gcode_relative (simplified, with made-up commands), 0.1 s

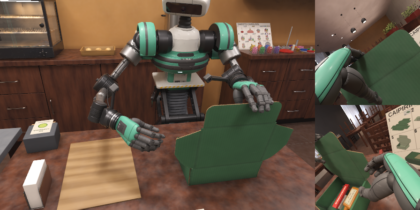R 577 -232 947, -5 93 -37, 99 9 9, 40, tips 15 21 124, 21 75 125, 4 76 125, -13 76 122, -27 78 109. L 656 26 1040, 72 -12 -69, -68 13 -73, 96, tips 15 13 123, 21 -106 124, 4 -106 126, -13 -107 122, -28 -104 102. Base. Camera 1144 -342 1331, -88 17 -44, 18 98 2

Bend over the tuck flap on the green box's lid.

T1 G91 G1 X14.2 Y-1.3 Z4.2 A3.6 B3.5 C-4.7 S41.6
